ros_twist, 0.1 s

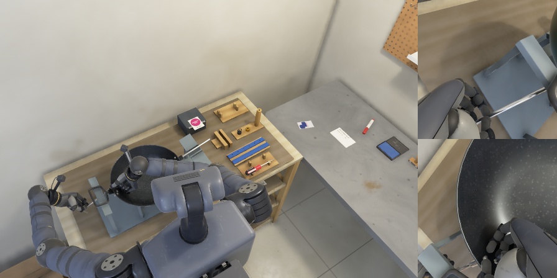R 547 121 177, 11 86 -50, 30 -51 -80, 4, tips 17 33 106, 18 60 107, 7 44 74, -10 40 66, -21 39 59. L 556 254 101, -69 -45 -57, -72 34 60, 0, tips 16 -39 105, 19 -53 107, 7 -45 63, -10 -43 56, -22 -41 51. Base. Camera -297 180 1478, 52 -33 -78, -51 -86 2

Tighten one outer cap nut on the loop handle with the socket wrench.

right_twist: {linear: {x: 0.000, y: 0.000, z: 0.000}, angular: {x: 0.00, y: 0.00, z: 0.00}}
right_gripper: {position: 0.004}
right_thumb: {thumb_x: 0.000, thumb_y: 0.000, thumb_z: 0.000}
right_index: {index_x: 0.000, index_y: 0.000, index_z: 0.000}
right_middle: {middle_x: 0.000, middle_y: 0.000, middle_z: 0.000}
right_ring: {ring_x: 0.000, ring_y: 0.000, ring_z: 0.000}
right_little: {little_x: 0.000, little_y: 0.000, little_z: 0.000}
left_twist: {linear: {x: -0.008, y: -0.002, z: 0.005}, angular: {x: 0.00, y: 0.00, z: 0.00}}
left_gripper: {position: 0.001}
left_thumb: {thumb_x: 0.000, thumb_y: 0.000, thumb_z: 0.000}
left_index: {index_x: 0.000, index_y: 0.000, index_z: 0.000}
left_middle: {middle_x: 0.000, middle_y: 0.000, middle_z: 0.000}
left_ring: {ring_x: 0.000, ring_y: 0.000, ring_z: 0.000}
left_little: {little_x: 0.000, little_y: 0.000, little_z: 0.000}
cmd_vel: {linear: {x: 0.000, y: 0.000}, angular: {z: 0.00}}
